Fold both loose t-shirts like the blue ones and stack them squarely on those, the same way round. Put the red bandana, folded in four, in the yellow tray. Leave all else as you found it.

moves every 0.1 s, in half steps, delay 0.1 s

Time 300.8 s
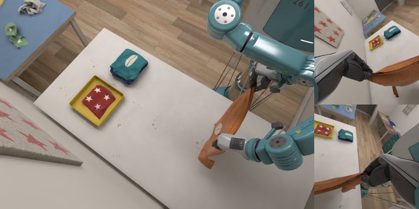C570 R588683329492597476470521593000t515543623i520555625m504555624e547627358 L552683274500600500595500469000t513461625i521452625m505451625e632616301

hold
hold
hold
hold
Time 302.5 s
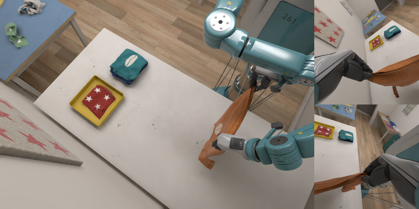C570 R588682329491596475470521593000t515543623i520555625m504555624e545632356 L552682274500600500595500470000t513461625i521452625m505451625e637621295

Re497502495 Le506514494
Re497500495 Le504512495
Re497504495 Le504514495
Re497506495 Le504518495
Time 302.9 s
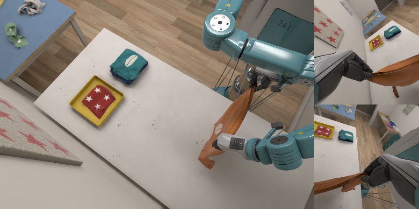C570 R588682329491597475470521593000t515543623i520555625m504555624e544632354 L552682274500600500595500470000t513461625i521452625m505451625e638624294

Re498508497 Le504518495
Re498504497 L500500500e503516498
Re499506498 L500500500e502516499
R500502500e499508498 Le502520499
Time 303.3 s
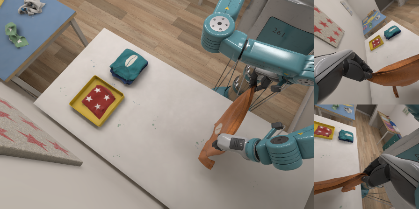C570 R588682329491596475470521593000t515543623i520555625m504555624e544634354 L552682274500600500595500470000t513461625i521452625m505451625e639627293

Re499506498 L500500500e501518497
Re500504500 Le502512499
Re500502500 L500500500e497506499
R501502502 Le500506500
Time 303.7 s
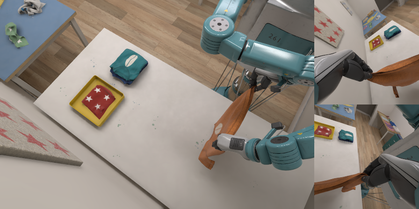C570 R588682328491597475470521593000t515543623i520555625m504555624e544635354 L552682274500600500595500470000t513461625i521452625m505451625e639630293

hold
hold
hold
hold
